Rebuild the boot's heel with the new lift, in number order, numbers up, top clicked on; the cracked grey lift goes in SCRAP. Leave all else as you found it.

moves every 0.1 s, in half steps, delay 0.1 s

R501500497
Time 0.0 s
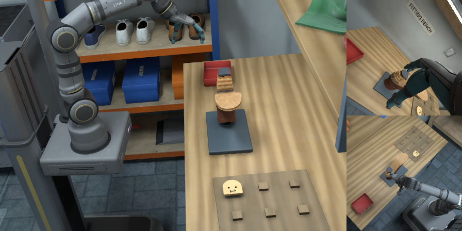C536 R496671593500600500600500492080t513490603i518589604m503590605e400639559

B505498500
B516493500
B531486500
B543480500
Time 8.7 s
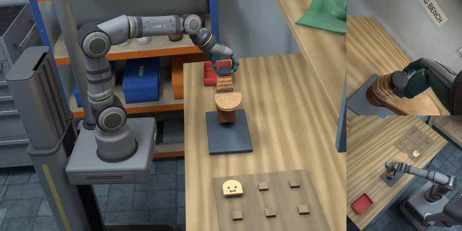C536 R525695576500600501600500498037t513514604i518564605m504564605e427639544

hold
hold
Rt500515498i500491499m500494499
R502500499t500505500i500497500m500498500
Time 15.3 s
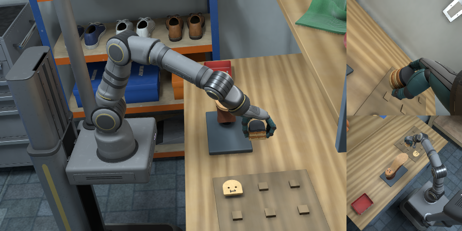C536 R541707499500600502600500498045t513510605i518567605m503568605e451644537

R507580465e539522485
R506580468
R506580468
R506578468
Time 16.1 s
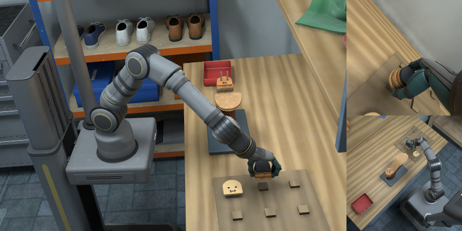C536 R543736487500600502600500498045t513510605i518567605m503568605e464654528

R500540496
R500518500
hold
hold
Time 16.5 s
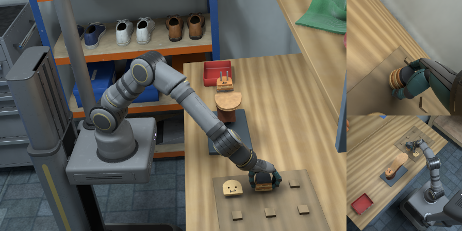C536 R544744486500600502600500498045t513510605i518567605m503568605e466657525

R500504500t500515498i499490499m500495500
Rt500505500i500497500m500498500
Rt500499500i500501500m500501500
Rt500499500i500501500m500501500
Rt500499500i500502500m500502500
R500498500t500498500i500502500m500502500
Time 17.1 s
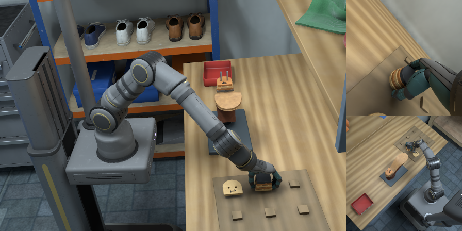C536 R544745486500600502600500498049t513508605i518569605m503569605e467657525

R500484500t500495500i500506500m500506500
R500464500t500490500i500510500m500510500
R499432503t500492500i500509500m500509500
R498406510
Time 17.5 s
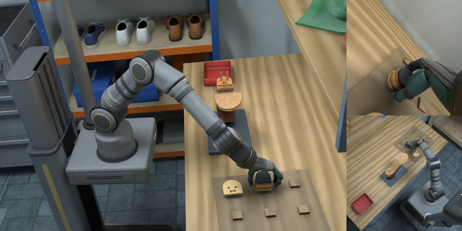C536 R544741486500600502600500498064t513501605i518577606m503577605e466656526

R496388527t500499500
R492382542
R489382553
R486382556
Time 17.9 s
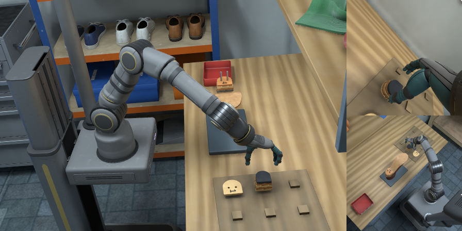C536 R543722491500600502600500498069t512498605i518580605m503580605e459650532

R487384558
R488386560
R489388562
R487394567
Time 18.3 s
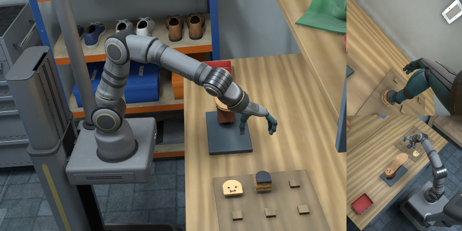C536 R540701502500600502600500498069t512498605i518580605m503580605e449644538

R483420585
R479450605
R477478622
R477490626498500501500
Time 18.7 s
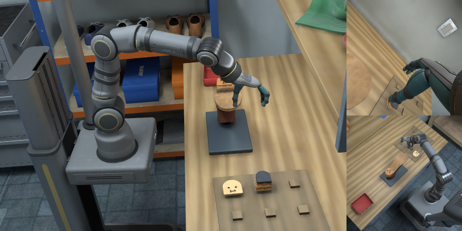C536 R537687518500600502600500498069t512498605i518580605m503580605e438640541

R475496627
R475498627
R475498627
R475498627
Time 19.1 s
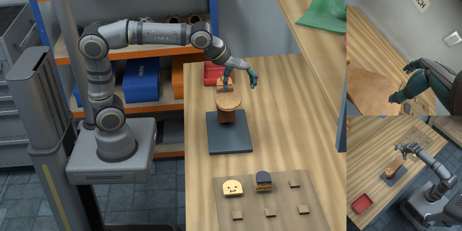C536 R532686541500600501600500498069t512498605i518580605m503580605e429639542

R475498627500500500500
R476498624
R478498619
R478500607
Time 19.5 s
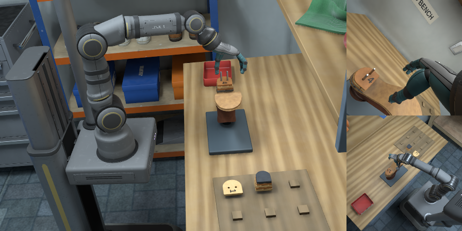C536 R528686564500600500600500498069t512498605i518580605m503580605e425639543

R484510575
R492518542
R498518514
hold
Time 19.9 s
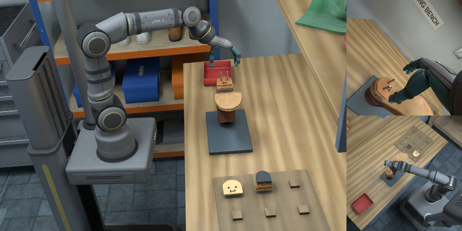C536 R525688577500600500600500498069t512498605i518580605m503580605e427639544

hold
hold
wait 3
R501514497t500502500i500499500m500499500
R501530497t500508501i500495501m500497500
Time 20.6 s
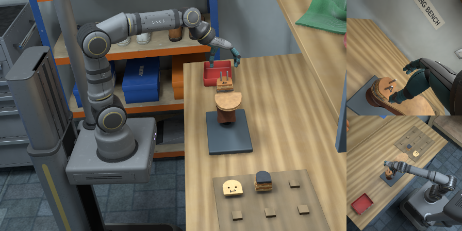C536 R525689578500600500600500498069t512498605i518580605m503580605e427639544

R501554497t500503500i500498500m500499500
R502570499t500498500i500501500m500501500
R502580499
R502578499m500501500
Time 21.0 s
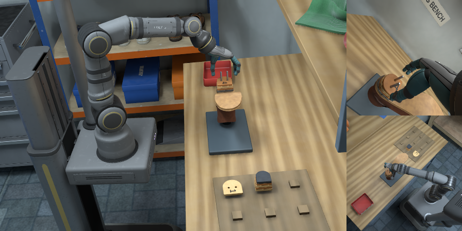C536 R525699578500600500600500498066t512501605i518579606m503579605e427639545

R501562497
R501542497
R501520497
hold
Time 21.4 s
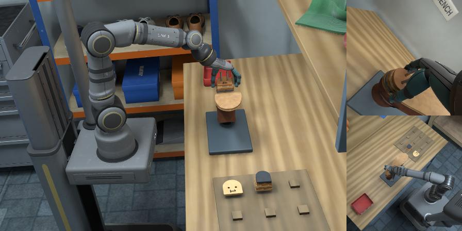C536 R525709578500600500600500498068t512499605i518580606m503580605e430639546

hold
hold
Rt500503500i500497500m500495500
hold
Rt500503500i500497500m500495500
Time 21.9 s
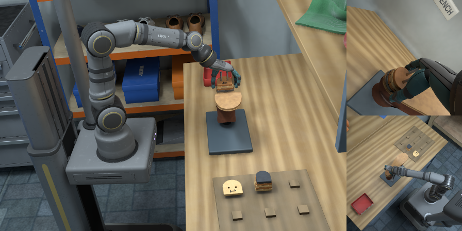C536 R525710578500600500600500498065t512500605i518578606m503578605e430639546

Rt500503500i500497500m500495500
Ri500497500m500495500
Rt500503500i500497500m500495500
Ri500497500m500495500
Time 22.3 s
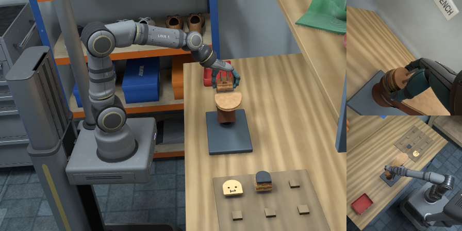C536 R525710578500600500600500498057t513503605i518575606m503572605e430639546

Rt500503500i500497500m500500499
Ri500496500m500501500
Rt500498500
Rt500501500i500499500m500499500
Rt501509500i500495500m500496500
Rt501517499i500490499m500493499
Rt501518498i500488499m500493499
R500494500t501519498i499487499m500492499
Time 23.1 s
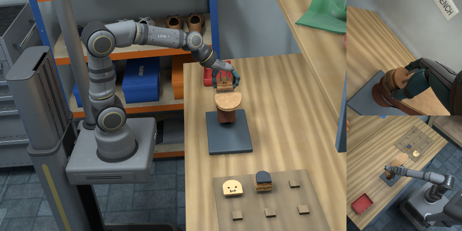C536 R525710578500600500600500498051t513507605i518570606m503571605e430639546

R500480500m500491499
R500462500
R501442497
R501430497
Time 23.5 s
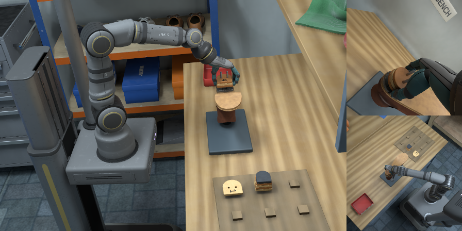C536 R525706578500600500600500498050t513507605i517570606m503570606e429639545

R501426497
R499432498
R499446498
R499466498
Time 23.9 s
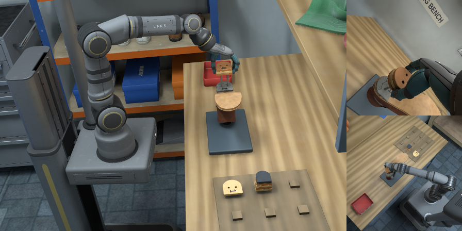C536 R525693578500600500600500498050t513507605i517570606m503570606e427639545

R502484499
Rt500519497i500487498
hold
hold
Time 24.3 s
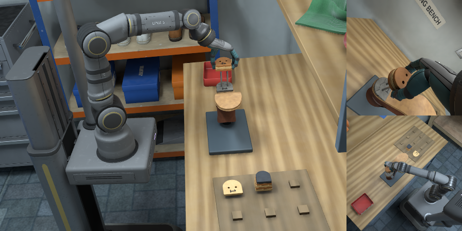C536 R525690578500600500600500498050t513506605i517569605m503570606e427639544

hold
R500498482497500499500
R500496464
R499492440497498499500
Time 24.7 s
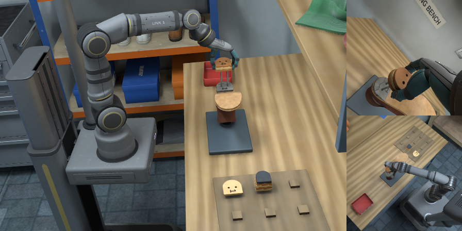C536 R525690576500600500600500498050t512506604i517569605m503569606e427639544

R496490426
R496490417e476502479
R495490415
R498492416498498501500
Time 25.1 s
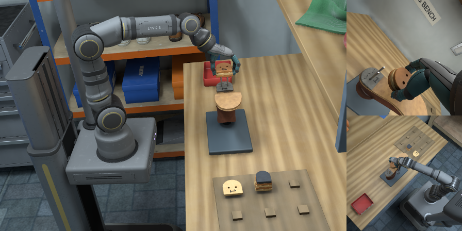C536 R524689563501600499600499499050t512506604i517569605m503569606e422639542

R497490414
R497492414
R497490414
R497492414500498500500
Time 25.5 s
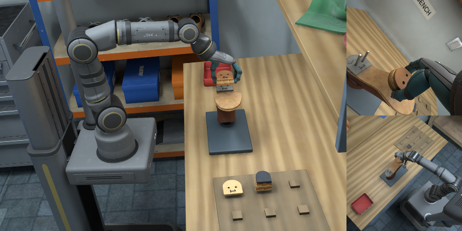C536 R523687548501600498600499500050t512506604i517569605m503569606e419640539

R498490416
R496490417
R496490417
R497492414
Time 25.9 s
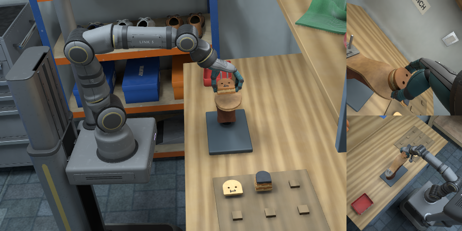C536 R523686533501600499600499501050t512506604i517569605m503569606e418640538

R497496414500498500500
R497502414
R496512417
R498524420
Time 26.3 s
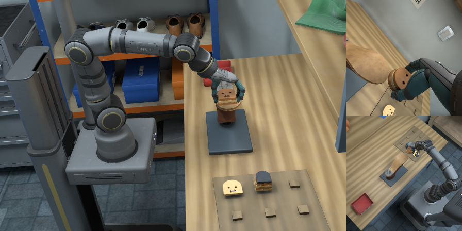C536 R522685518501600499600499502050t512506604i517569605m503569606e420640537

R498536425498498501500
R498548434
R498558443
R498566452
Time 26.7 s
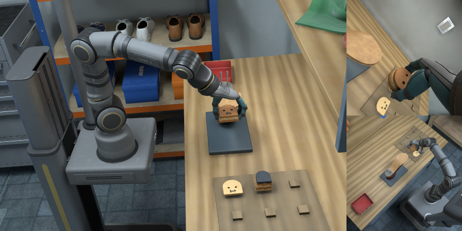C536 R521692505500600498600500503050t512506604i517569605m503569606e425639537

R500572455t500520498i500489499m501493498
R500576460
R498576461
R499574462
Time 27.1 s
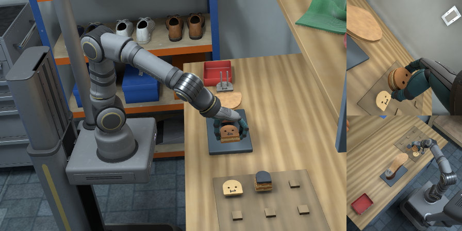C536 R521705497500600498600500503050t512506604i518569605m504569605e432640538

R499574462
R499574462500498500500
R499576462e572520500
R499576462
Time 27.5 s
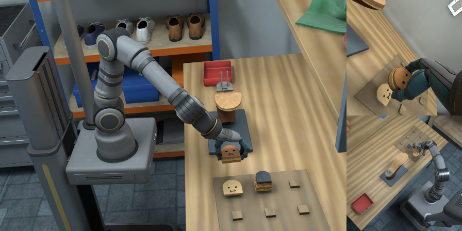C536 R520719490500600498600500503050t512506604i518569605m504570605e443642539

R499574467
R499562476
R498548487
R500528496
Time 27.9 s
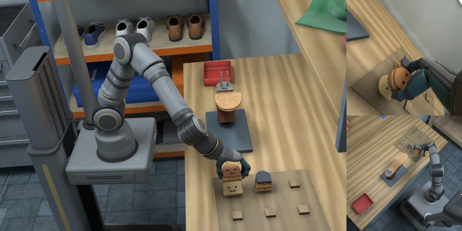C536 R520731485500600498600500504050t511506604i518569605m504570605e454646538

hold
Rt502520498
hold
hold
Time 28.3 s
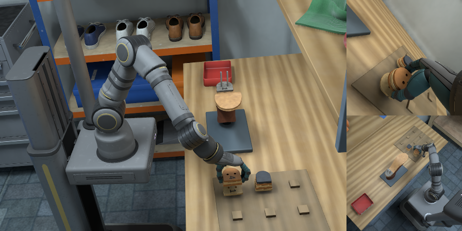C536 R520734485500600498600500504050t512506604i518569605m504570605e456647537

hold
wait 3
R502510499502502499500
R502520499504504500500
R502534499504504500500
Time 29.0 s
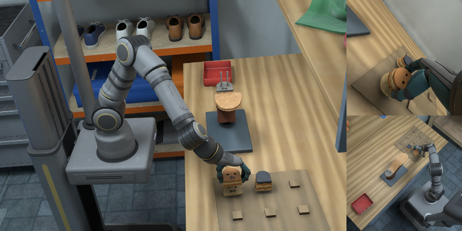C536 R520735485500600499600500503050t512506604i518569605m504569605e456647537

R502538499
R502534499502502499500
R500524500
R500512500t503520498m500493499
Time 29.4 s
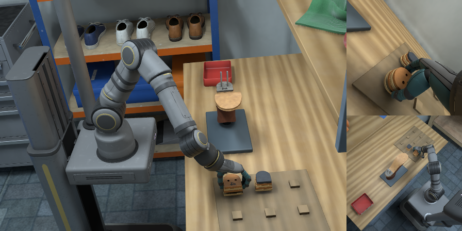C536 R520741485501600501600499501050t512506604i518569605m504569605e460649535

hold
hold
hold
hold
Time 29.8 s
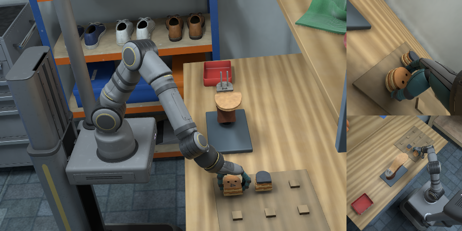C536 R520742485501600501600499501051t514506604i518570605m503570605e460650535

R500500500t500515499i500491499m500495499
R500502500t500505500i500497500m500498500
Rt500499500i500501500m500501500
Rt500499500i500501500m500501500
Rt500498500i500502500m500502500
R500498500t500498500i500502500m500503500
R500484500t500495500i500507500m500507500
R500464500t500493500i500509500m500509500
R503434505t499495500
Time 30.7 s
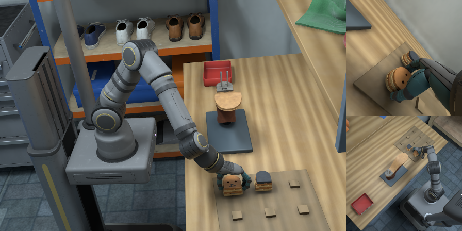C536 R520742485501600501600499501059t513502604i518574605m503574605e460650535

R502410513
R502392530
R502388544
R503386555
